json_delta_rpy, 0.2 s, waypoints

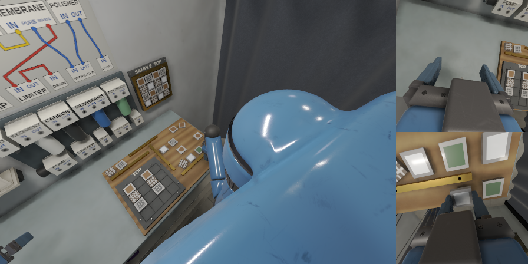R 331 -426 56, 0 0 -100, -1 -100 0, 47. L 491 330 267, 60 0 -80, 0 -100 0, 94. Base. Camera 82 -56 820, 43 -46 -77, -73 -68 0

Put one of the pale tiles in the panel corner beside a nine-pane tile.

{"right": {"position": {"x": 0.9, "y": 19.8, "z": 11.7}, "rotation": {"roll": 0.0, "pitch": 0.0, "yaw": 0.1}, "grip": 0.40}, "left": {"position": {"x": -0.1, "y": 0.3, "z": 0.0}}, "base": {"forward": 0.0, "left": 0.2, "turn_left": 0.0}}
